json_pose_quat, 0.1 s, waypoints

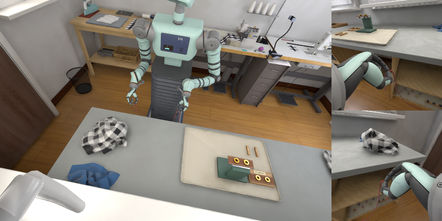R 412 -203 761, 44 50 -75, 75 -66 0, 0, tips 14 33 91, 16 44 92, 6 38 53. L 397 111 759, 43 -51 -74, -76 -65 1, 0, tips 15 -32 91, 16 -43 92, 5 -38 53. Base. Camera 1095 70 1558, -65 -5 -76, -17 98 9
{"right": {"position": [0.412, -0.203, 0.761], "rotation": [0.147, -0.851, -0.387, -0.325], "gripper": 0.000, "thumb": [0.014, 0.033, 0.091], "index": [0.016, 0.044, 0.092], "middle": [0.006, 0.038, 0.053]}, "left": {"position": [0.397, 0.111, 0.759], "rotation": [0.153, 0.849, -0.388, 0.325], "gripper": 0.000, "thumb": [0.015, -0.032, 0.091], "index": [0.016, -0.043, 0.092], "middle": [0.005, -0.038, 0.053]}, "base": [0.000, 0.000, 0.000]}

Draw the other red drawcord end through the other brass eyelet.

{"right": {"position": [0.425, -0.202, 0.809], "rotation": [0.148, -0.848, -0.395, -0.320], "gripper": 0.001, "thumb": [0.017, 0.043, 0.086], "index": [0.018, 0.035, 0.086], "middle": [0.006, 0.037, 0.053]}, "left": {"position": [0.413, 0.112, 0.804], "rotation": [0.151, 0.849, -0.392, 0.321], "gripper": 0.001, "thumb": [0.016, -0.042, 0.085], "index": [0.018, -0.035, 0.086]}, "base": [0.000, 0.000, 0.001]}
